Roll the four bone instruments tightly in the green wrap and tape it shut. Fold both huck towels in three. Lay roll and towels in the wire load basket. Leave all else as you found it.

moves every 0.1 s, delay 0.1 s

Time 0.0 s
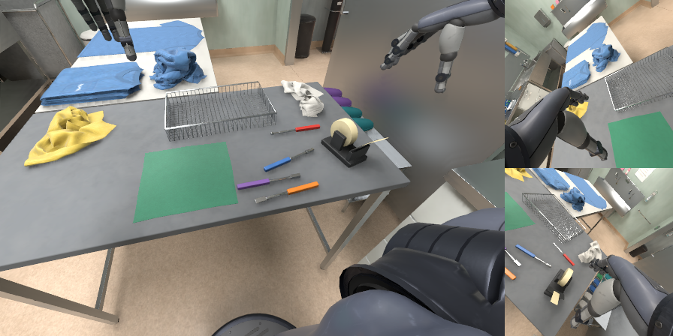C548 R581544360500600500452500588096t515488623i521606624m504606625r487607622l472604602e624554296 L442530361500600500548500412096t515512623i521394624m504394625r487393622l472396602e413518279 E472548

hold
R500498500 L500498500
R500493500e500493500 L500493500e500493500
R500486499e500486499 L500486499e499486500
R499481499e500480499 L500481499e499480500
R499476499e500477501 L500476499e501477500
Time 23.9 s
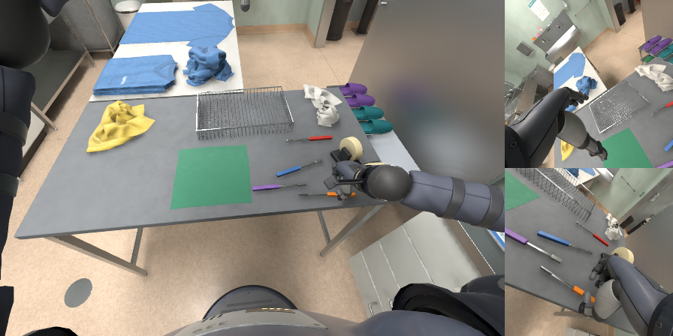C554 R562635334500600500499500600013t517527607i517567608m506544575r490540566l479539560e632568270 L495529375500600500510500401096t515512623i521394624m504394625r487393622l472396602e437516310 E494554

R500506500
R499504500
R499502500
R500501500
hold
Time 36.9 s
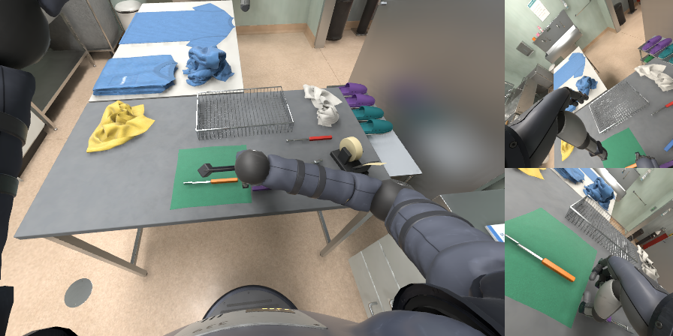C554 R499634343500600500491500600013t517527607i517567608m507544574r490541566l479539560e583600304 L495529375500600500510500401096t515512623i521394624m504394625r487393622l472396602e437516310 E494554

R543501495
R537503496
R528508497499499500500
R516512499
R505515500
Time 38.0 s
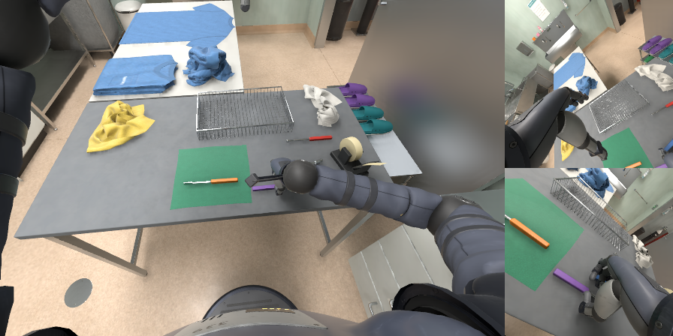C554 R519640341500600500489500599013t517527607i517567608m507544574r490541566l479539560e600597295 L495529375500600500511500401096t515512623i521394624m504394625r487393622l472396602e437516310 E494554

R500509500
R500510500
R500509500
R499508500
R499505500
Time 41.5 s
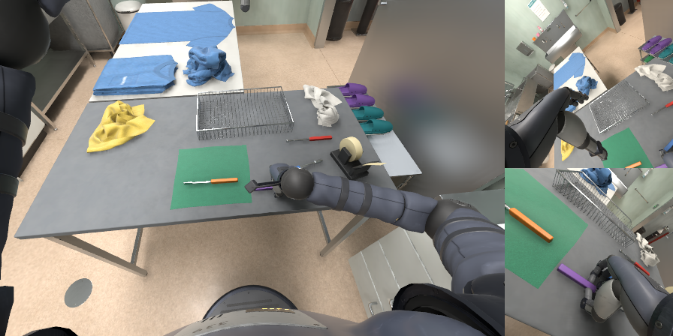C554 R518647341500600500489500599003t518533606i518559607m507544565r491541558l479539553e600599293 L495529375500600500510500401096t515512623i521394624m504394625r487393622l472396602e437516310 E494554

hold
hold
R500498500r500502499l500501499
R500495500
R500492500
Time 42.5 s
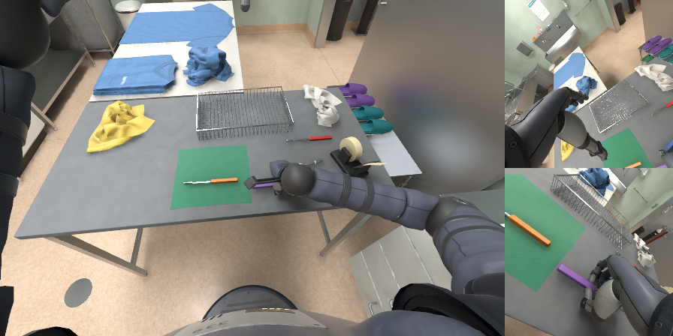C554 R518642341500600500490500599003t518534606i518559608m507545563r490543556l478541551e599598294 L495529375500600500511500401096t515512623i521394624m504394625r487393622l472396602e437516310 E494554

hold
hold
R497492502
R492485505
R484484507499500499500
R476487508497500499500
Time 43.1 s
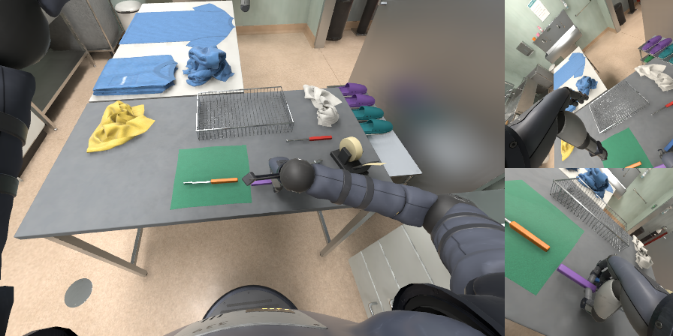C554 R516638342500600500490500599003t518534606i518559608m507545563r490543556l478541551e595598298 L495529375500600500510500401096t515512623i521394624m504394625r487393622l472396602e437516310 E494554

R469492507495500499500
R465497506494500499500e464502520
R463500506494500499500e462501518
R463500507494500500500e461500516
R463500506494500500500e461499513
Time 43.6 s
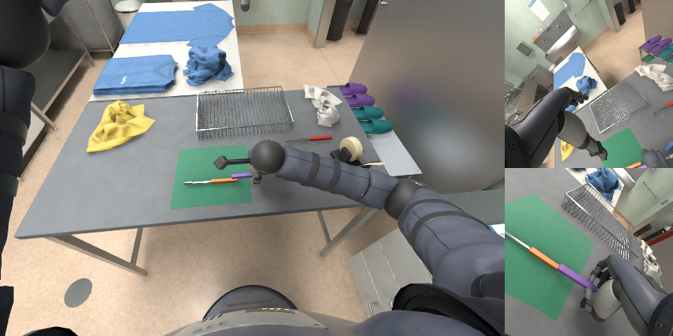C554 R498636346502599490490510599003t518534606i518559608m507545563r490543556l478541551e576599307 L495529375500600500511500401096t515512623i521394624m504394625r487393622l472396602e437516310 E494554

R464500506494500499500
R464500506494500499500
R463500506494500500500
R464502505494500500500
R465504504495500500500
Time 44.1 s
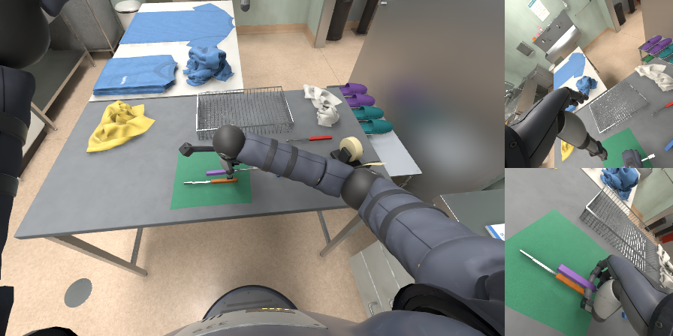C554 R478636349503597478490523597003t518534606i518559608m507545563r490543556l478541551e554597312 L495529375500600500511500401096t515512623i521394624m504394625r487393622l472396602e437516310 E494554

R469507501
R473510499
R480510498e482497499
R485507498e489494502
R493503499e495495503
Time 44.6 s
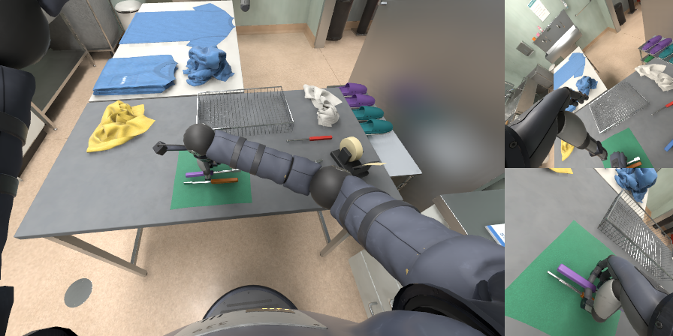C554 R465640349503597474490526596003t518534606i518559608m507545563r490543556l478541551e543596312 L495529375500600500510500401096t515512623i521394624m504394625r487393622l472396602e438516310 E494554

hold
hold
hold
R500503499
R500506499e501497502
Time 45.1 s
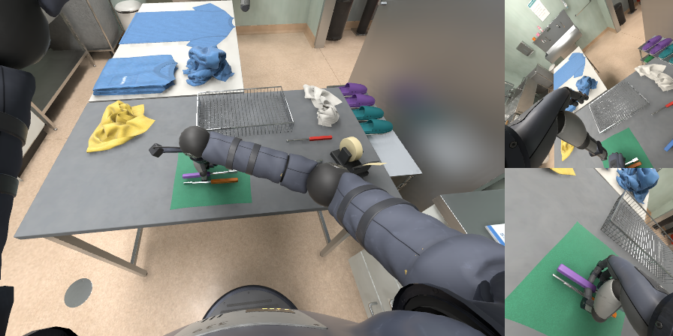C554 R463641349503597475490526596003t518534606i518559608m507545563r490543556l478541551e541595312 L495529375500600500511500401096t515512623i521394624m504394625r487393622l472396602e437516310 E494554

R500507499e502495504
R500506500e502496503
R500507499e501500501
R500506499
R501504499
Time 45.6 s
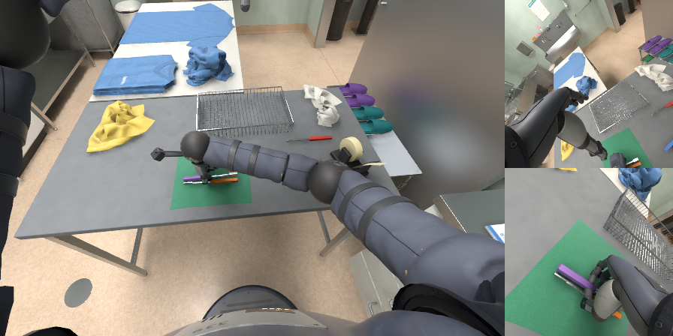C554 R463645348503597474490526596003t518534606i518559608m507545563r490543556l478541551e542593313 L495529375500600500511500401096t515512623i521394624m504394625r487393622l472396602e437516310 E494554

R501501500
hold
R500500500
Rt500503499i501494498
Rt500501499i500498499
Rt500499500i500501500
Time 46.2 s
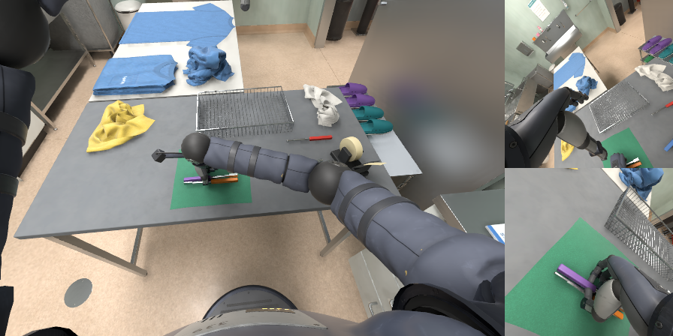C554 R463645348503597474490526596003t518534606i518559608m507545563r490543556l478541551e542594313 L495528375500600500510500401096t515512623i521394624m504394625r487393622l472396602e437516310 E494554

Rt500498500i500502500
Rt500496501i500503499
Rt500495500i500504499
Rt500494501i499506500m500499505r500498504l500500503
Rm500498507r500499503l500499503
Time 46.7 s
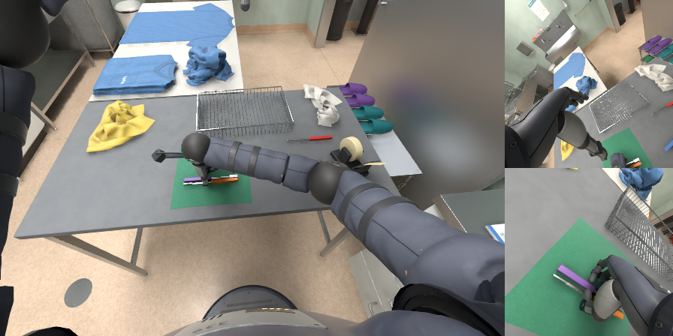C554 R463645348503597474490526596010t518529606i518563607m507545563r490543556l478541551e542594313 L495528375500600500510500401096t515512623i521394624m504394625r487393622l472396602e437516310 E494554

Rt500499500m500499509r500498507l501498506
Rr500499504l500499504
Rm500501504r500500504l500500503
Rr500500502l500500502
Rr500500502
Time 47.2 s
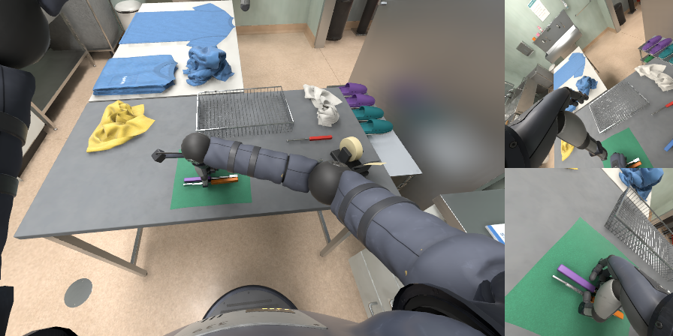C554 R463645348503597475490526596013t518527606i517566608m507544573r490541564l478540558e542594313 L495528375500600500510500401096t515512623i521394624m504394625r487393622l472396602e437516310 E494554

Rr500500502
Rm499500501r500500502l501500501
R500498500r500499501
R500490500m500500501r500499501l501500501
R501480500
R507475501
R515476502501498500500
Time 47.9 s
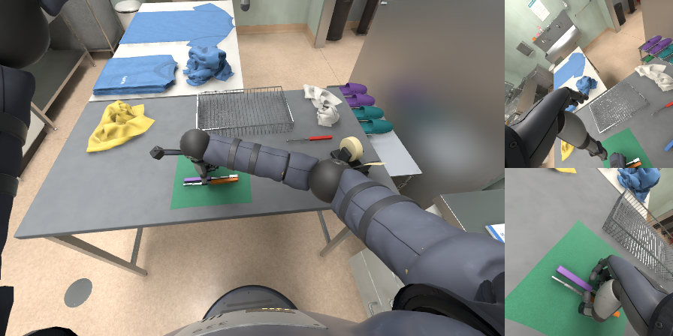C554 R463640348503597475490525596013t518527606i517567608m506544574r490540566l479539559e544592315 L495528375500600500510500401096t515512623i521394624m504394625r487393622l472396602e438516310 E494554

R528484503503497501500
R538493505504496501500
R543499505504495501500e546500500
R544500505504495501500
R544500505504495501500
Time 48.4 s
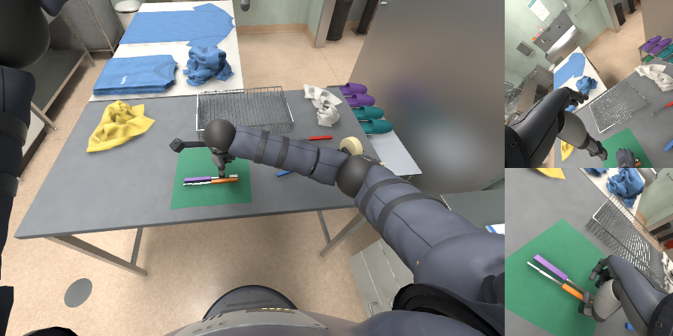C554 R481634351502598481483519597013t518527606i517567608m506544574r490540566l479539559e565591315 L495529375500600500510500401096t515512623i521394624m504394625r487393622l472396602e437516310 E494554

R543500505504495501500
R543499506504496501500
R543499506504496501500
R544500505503495500500e543491486
R544500505504495500500e543488484
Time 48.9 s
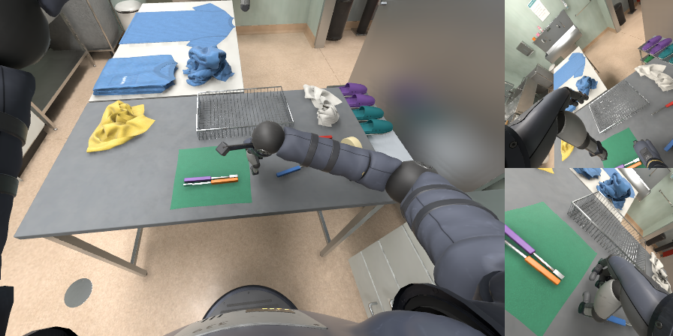C554 R505634354502599489474511596013t518527606i517567608m506544574r490540566l479539559e589589309 L495529375500600500510500401096t515512623i521394624m504394625r487393622l472396602e437516310 E494554

R543500506504496501500
R543500505504496501500
R543500505504495501500
R542500505504495501500
R535505504503496501500
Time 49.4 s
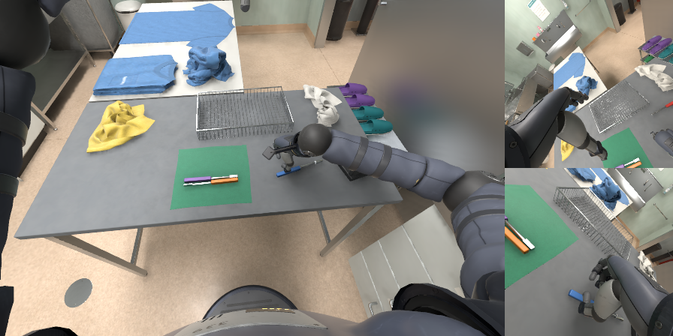C554 R528634357501600497466503594013t518527606i517567608m506544574r490540566l479539559e610583297 L495529375500600500510500401096t515512623i521394624m504394625r487393622l472396602e437516310 E494554

R525510503502498501500
R513515502501499501500
R504515501
R500510500
hold
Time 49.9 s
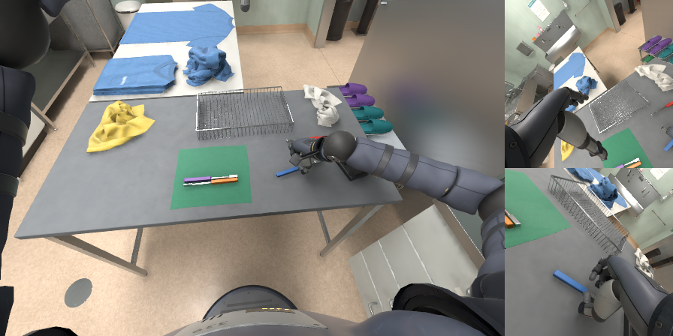C554 R537640359500600500463500593013t518527606i517567608m506544574r490540566l479539559e614583292 L495529375500600500511500401096t515512623i521394624m504394625r487393622l472396602e437516310 E494554

hold
hold
R500503500
R500507500
R500510500
R499510500
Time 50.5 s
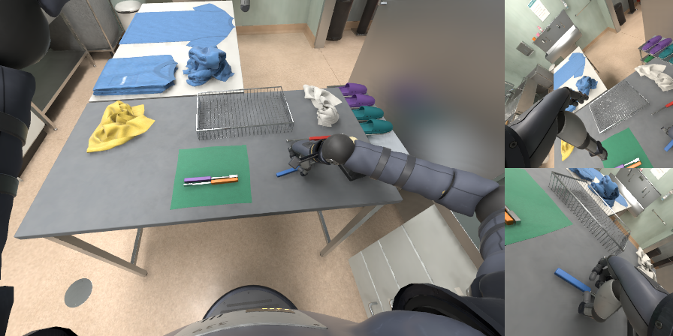C554 R537642359500600500463500593013t518527606i517567608m506544574r490540566l479539559e614584292 L495529375500600500510500401096t515512623i521394624m504394625r487393622l472396602e437516310 E494554

R499509500
R500508500e499500502
R500505500
hold
R500500500
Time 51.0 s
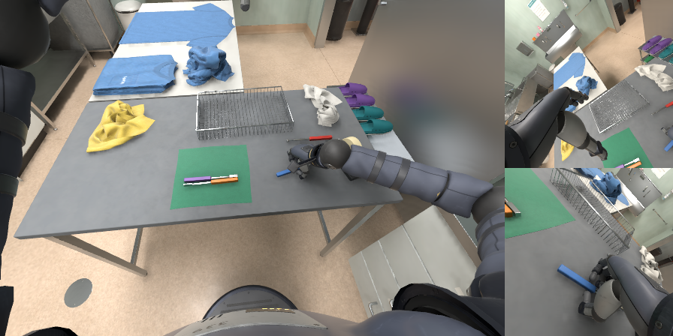C554 R537646359500600500463500593013t518527606i517567608m506544574r490540566l479539559e613584292 L495528375500600500511500401096t515512623i521394624m504394625r487393622l472396602e437516310 E494554

hold
hold
hold
R500501500
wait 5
Rt500505500i501495500
hold
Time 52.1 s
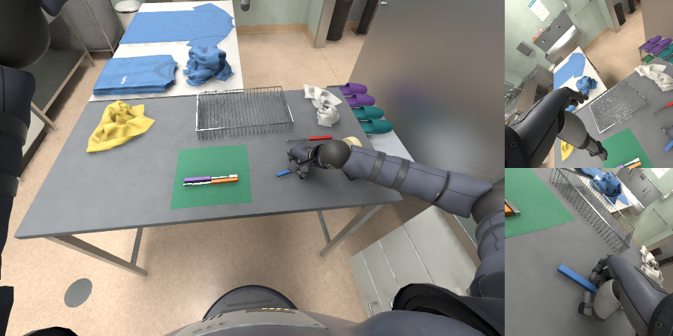C554 R537646359500600500463500593012t518528606i517566608m506544574r490540566l479539559e613585292 L495528375500600500510500401096t515512623i521394624m504394625r487393622l472396602e437516310 E494554

Ri501495500
Rt500502500i501495500
Ri500495500
Rt500502500i500495500
Rt500499500i500499499
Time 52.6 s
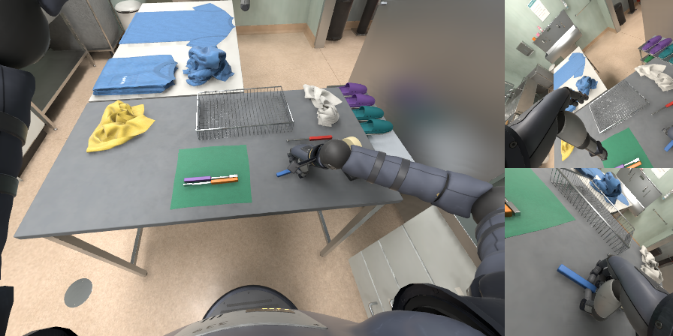C554 R537646359500600500463500593004t518532607i518558609m507544574r490540566l479539559e613585292 L495528375500600500510500401096t515512623i521394624m504394625r487393622l472396602e437516310 E494554

R500501500t500501499i500498498m500500499r500500499l500500499
Rt500504498i501496497m500500497r500500497l500500497
Rt501506497i501495497
Rm500500497r500500497
Rt500505498i501493498m500500497r500500497l501501498
Rm500500497l501501498
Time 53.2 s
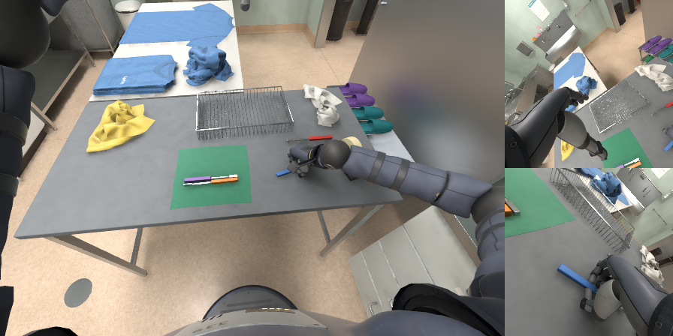C554 R537647359500600500463500593003t518533606i518558607m507544571r490540563l479539556e613585292 L495528375500600500510500401096t515512623i521394624m504394625r487393622l472396602e437516310 E494554

Ri501493497m500500497r500500497l501501498
Rm500500497r500500497l500500498
hold
Rm500500497r500501497l500500498
R500499499
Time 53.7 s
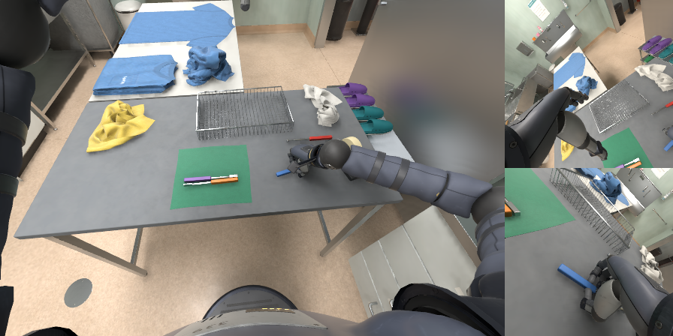C554 R537647359500600500463500593003t518533606i518558608m507544567r490540559l479540553e613585292 L495528375500600500510500401096t515512623i521394624m504394625r487393622l472396602e437516310 E494554

R500496499t500505497m500500497l500501498
R500493500
R499491500m500501498r499501499
R499491500500500499500
R500491500
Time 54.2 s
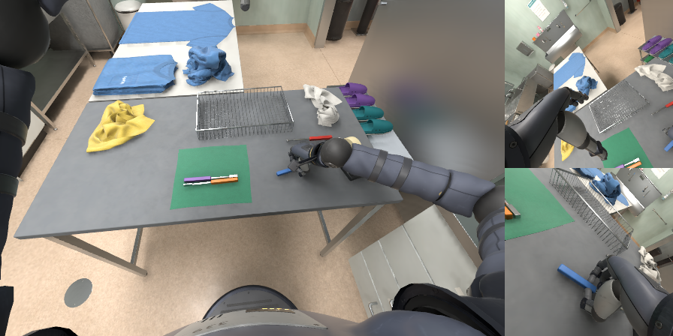C554 R537644358500600500463500593003t518533606i518558608m507545563r490542556l478541551e614584292 L495528375500600500511500401096t515512623i521394624m504394625r487393622l472396602e437516310 E494554

R499493500r500502499
R500497500
hold
hold
hold
R495493499
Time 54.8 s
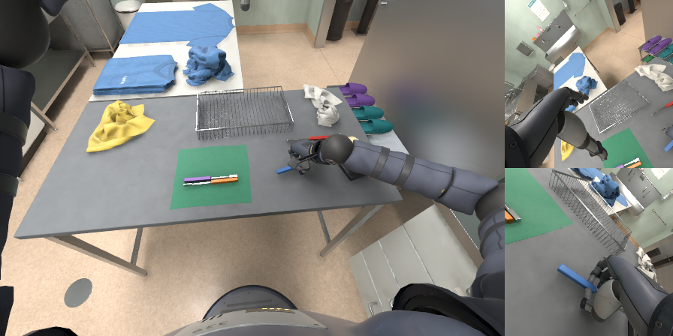C554 R537642359501600500463500593003t518533606i518558608m507545563r490543556l478541551e614583293 L495528375500600500510500401096t515512623i521394624m504394625r487393622l472396602e437516310 E494554

R489485498
R480481497
R473484496500502500500
R468490495500504500500
R464497493500504500500
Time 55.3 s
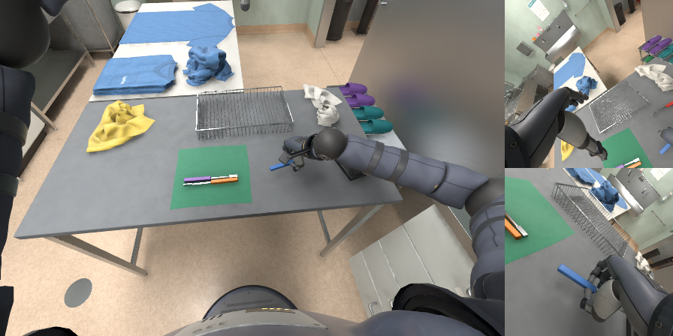C554 R528635357501600500465500594003t518533606i518558608m507545563r490543556l478541551e607585298 L495528375500600500511500401096t515512623i521394624m504394625r487393622l472396602e437516310 E494554

R462500492500505500500e470513517
R462500492500505500500e468512516
R462499493501505500500e466512515
R462500493501505500500
R463500492500505500500
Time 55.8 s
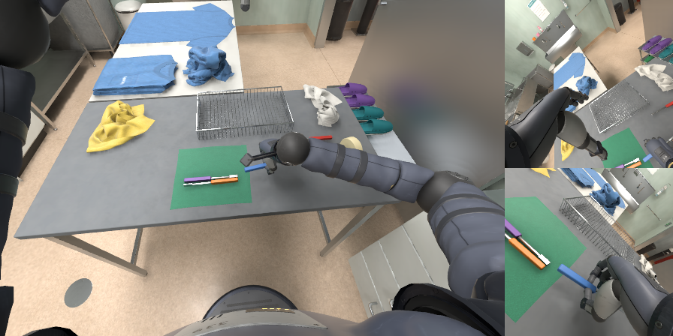C554 R507635353500600500473500596003t518533606i518558608m507545563r490543556l478541551e590592306 L495529375500600500511500401096t515512623i521394624m504394625r487393622l472396602e437516310 E494554

R463500492500505500500
R462500492500505500500
R462500493500505500500
R463500493500505500500e461504507
R463501492500505500500e461502506
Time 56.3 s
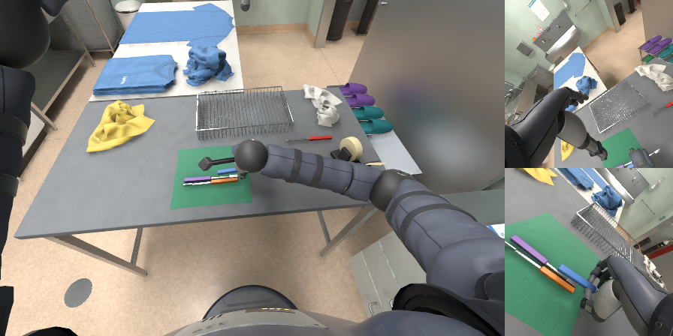C554 R487635349500600500483500599003t518533606i518558608m507545563r490543556l478541551e569597311 L495528375500600500511500401096t515512623i521394624m504394625r487393622l472396602e437516310 E494554

R463502493500504500500
R464504493500504500500
R468507495
R472510496
R478509497
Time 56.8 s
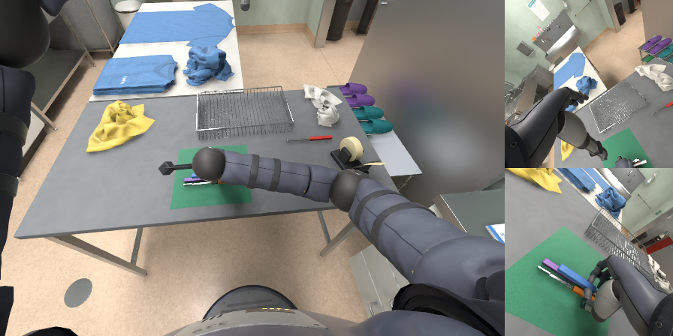C554 R468637346501600500489500599003t518533606i518558608m507545563r490543556l478541551e550599310 L495528375500600500511500401096t515512623i521394624m504394625r487393622l472396602e438516310 E494554

R485507498
R493504499
hold
hold
hold
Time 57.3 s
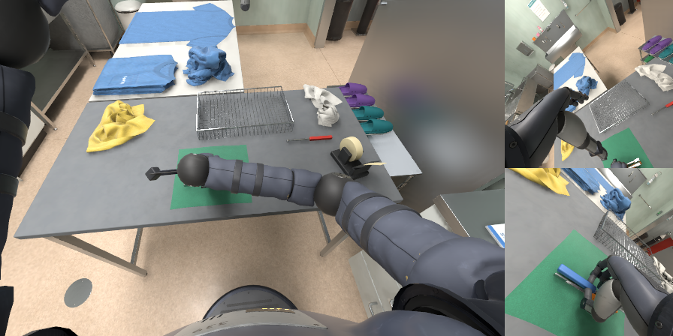C554 R463640345501600500489500599003t518533606i518558608m507545563r490543556l478541551e546599309 L495528375500600500510500401096t515512623i521394624m504394625r487393622l472396602e437516310 E494554

hold
R500502500
R500504500500499500500
R500505500
R500505500500499500500
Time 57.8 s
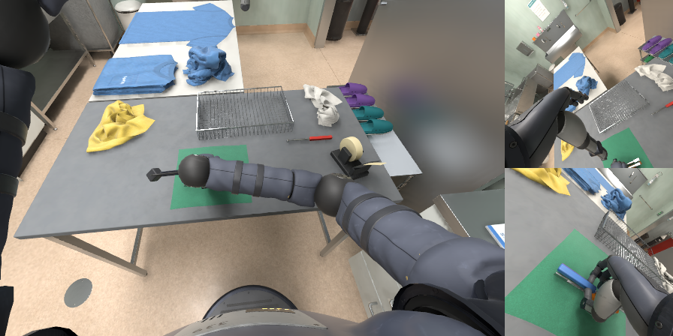C554 R463641345500600500488500599003t518533606i518558608m507545563r490543556l478541551e546600309 L495528375500600500510500401096t515512623i521394624m504394625r487393622l472396602e437516310 E494554

R500505499500499500500
R500505499500499500500
R500503500
hold
hold
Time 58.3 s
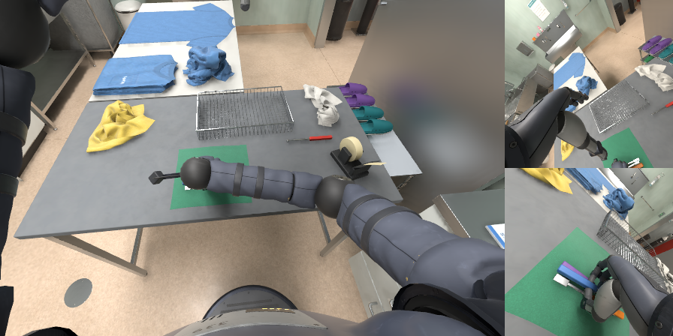C554 R463644345500600500487500599003t518534606i518558608m507545563r490543556l478541551e546601308 L495528375500600500511500401096t515512623i521394624m504394625r487393622l472396602e437516310 E494554

hold
hold
Rt499503498i501494497
Rt500501499i501498499
Rt500499500i500501500
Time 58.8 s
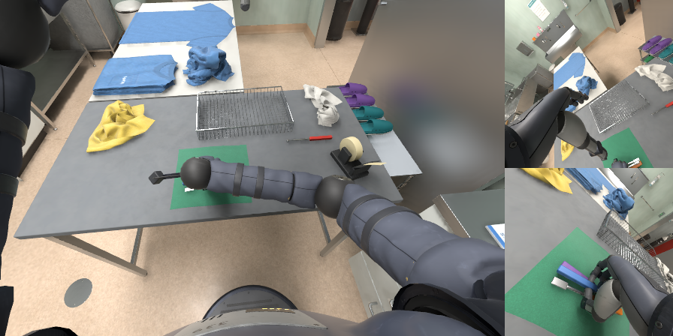C554 R463644345500600500487500599003t517534606i518558608m507545563r490543556l478541551e546601308 L495528375500600500511500401096t515512623i521394624m504394625r487393622l472396602e437516310 E494554

Rt501498501i500502500
Rt500496501i499503500
Rt500495500i499504499
Rt499494499i499507499m500499505r500499502l500498502
Rt499497500i499505500m500498507r500498506l500498505
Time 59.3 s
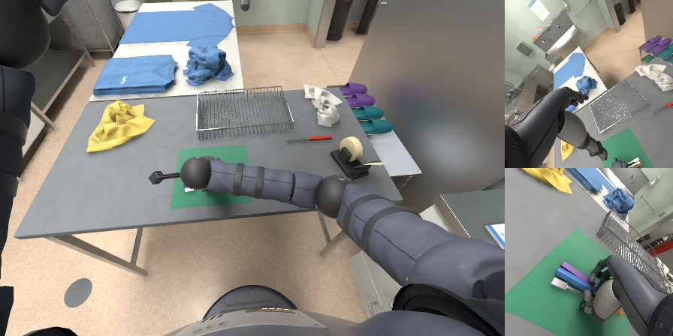C554 R463643345500600500487500599011t518528606i518564608m507545563r490543556l478541551e546600308 L495528375500600500510500401096t515512623i521394624m504394625r487393622l472396602e437516310 E494554

Rt500499500m500499508r500498504l500499504
Rt500501500m500500506r500498507l501500503
Rm500500505
Rr500499505l500500502
Rr500500502l500500502
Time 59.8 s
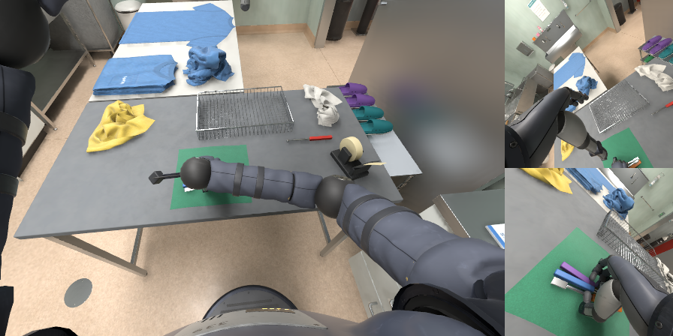C554 R463643345500600500487500599013t517527606i517567608m507543574r490540565l479540556e546600308 L495528375500600500510500401096t515512623i521394624m504394625r487393622l472396602e437516310 E494554

hold
Rl500500502
R500499500
R500491500e501494504
R501482500l501500501e501491507
R508477503
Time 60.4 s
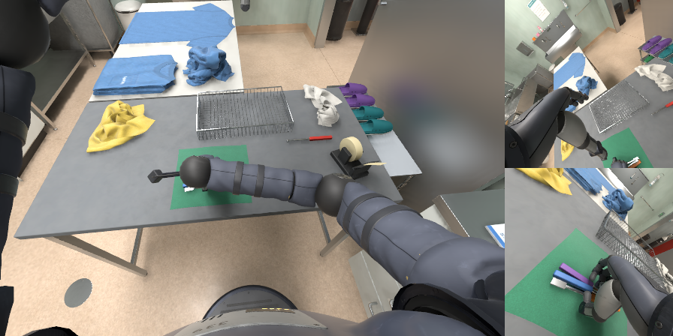C554 R463640345500600500487500599013t517527606i517567608m507543574r490540566l478540559e546599310 L495529375500600500510500401096t515512623i521394624m504394625r487393622l472396602e437516310 E494554

R516478507500500499500
R526484513500500498500
R535493516500500498500
R539498518500500498500
R539499518e534494502
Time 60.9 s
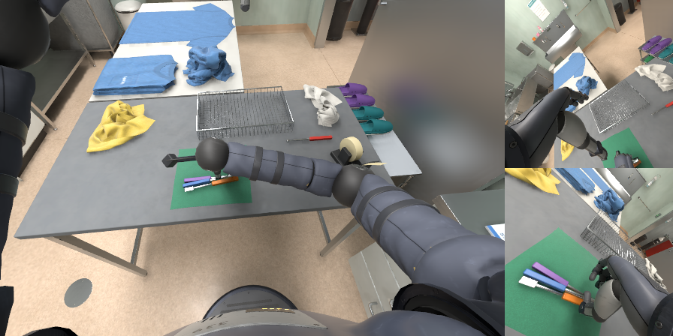C554 R478633352503600500487500599013t517527606i517567608m507543574r490540566l479540559e559596313 L495529375500600500510500401096t515512623i521394624m504394625r487393622l472396602e437516310 E494554

R538499518500500498500e533492502
R538499518501501498500e531493500
R539499518501501498500
R540498519500500498500
R539498518500500498500
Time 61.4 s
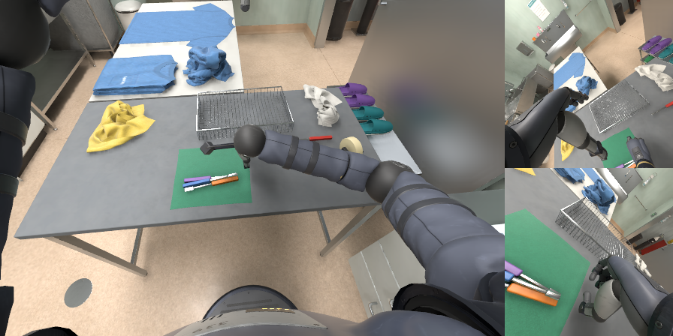C554 R497633361506600501488500599013t517527606i517567608m507543574r490540566l479540559e573593313 L495529375500600500510500401096t515512623i521394624m504394625r487393622l472396602e437516310 E494554

R539498518500500498500
R539499518500501498500
R538499518500501498500e526489495
R538499518e525488495
R540498518501500498500e524489494
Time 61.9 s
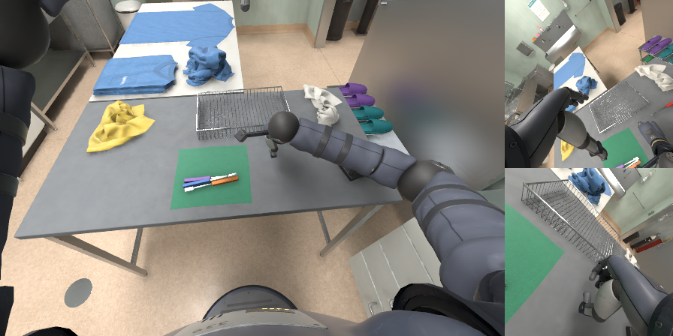C554 R520632372510600501488500599013t517527606i517567608m507543574r490540566l479540559e590587309 L495529375500600500510500401096t515512623i521394624m504394625r487393622l472396602e437516310 E494554

R540499518501500498500
R539498518500500498500
R538498518500501498500
R537499518
R535504519500500499500
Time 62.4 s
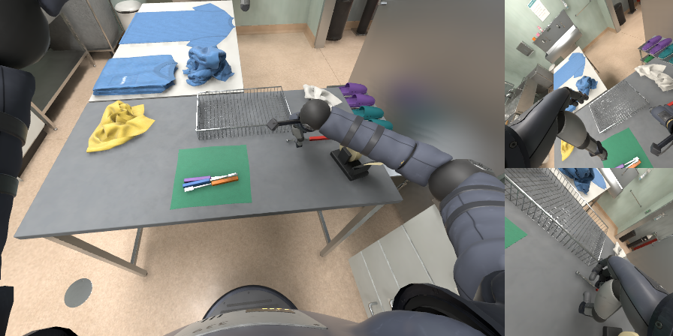C554 R541631382513599501489500599013t517527606i517567608m507543574r490540566l479540559e601583305 L495529375500600500511500401096t515512623i521394624m504394625r487393622l472396602e437516310 E494554

R534509520500500498500
R529513520
R524515519
R518514516e500499500
R513510512e499498501
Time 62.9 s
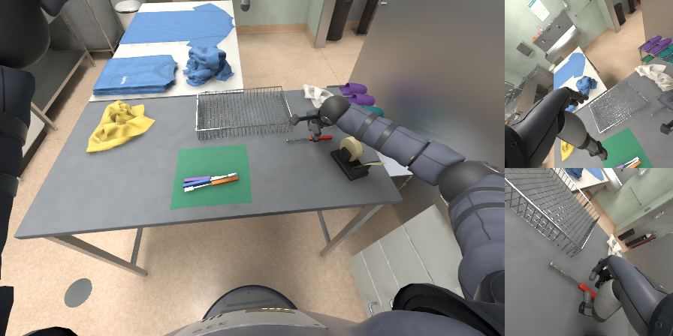C554 R556638392515599501489501599013t517527606i517567608m507543574r490540566l479540559e602582305 L495529375500600500510500401096t515512623i521394624m504394625r487393622l472396602e437516310 E494554

R507505506
hold
hold
hold
R499504499
R499509499
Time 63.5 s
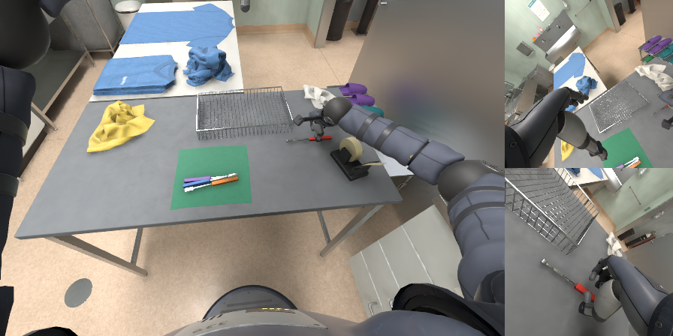C554 R558639394515599501489500599013t517527606i517567608m507543574r490540566l479540559e602582305 L495529375500600500510500401096t515512623i521394624m504394625r487393622l472396602e437516310 E494554

R499511499
R500511498
R500511498
R499510499
hold
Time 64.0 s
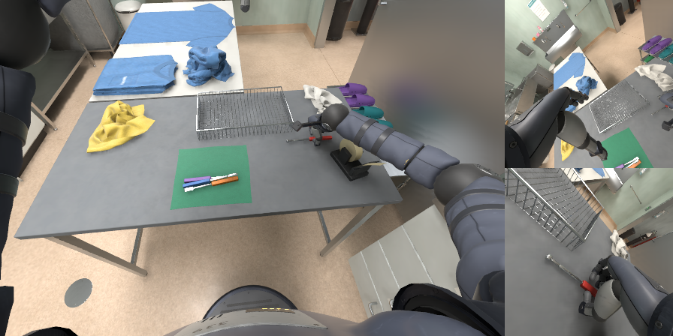C554 R558645393515599501489500599013t517527606i517567608m507543574r490540566l479540559e601585304 L495529375500600500511500401096t515512623i521394624m504394625r487393622l472396602e437516310 E494554

R499501499
hold
hold
R500500500
R500501500
R500501500
